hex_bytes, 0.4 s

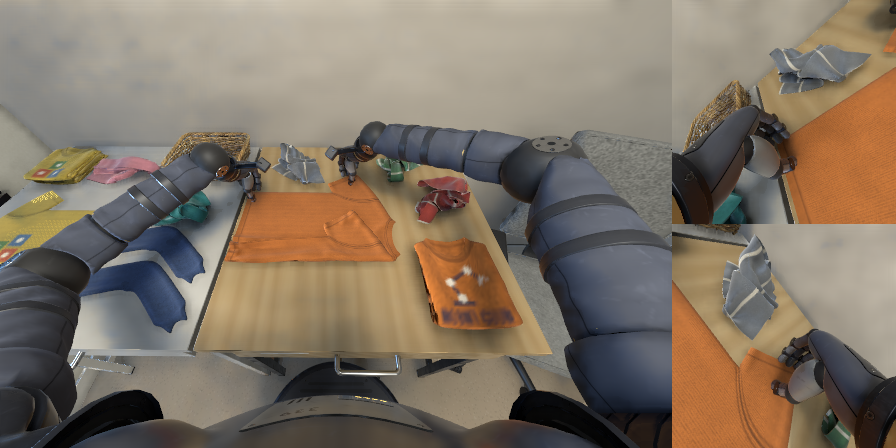R 37 496 577, 0 100 0, -37 0 93, 30, tips 15 25 124, 21 69 125, 4 70 125, -12 70 121, -28 72 109. L -245 496 508, 0 100 0, -1 0 -100, 30, tips 15 -24 125, 21 -69 125, 4 -69 125, -12 -70 122, -28 -71 109. Base. Head 0 52. Camera 1327, 0 79 61, 100 0 0

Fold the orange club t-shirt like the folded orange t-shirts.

8028348B6800800800B0A8008008008008008008008008008008008008008008007FD7E98AC800800800B02800800800800800800800800800800800800800800800800800800800800
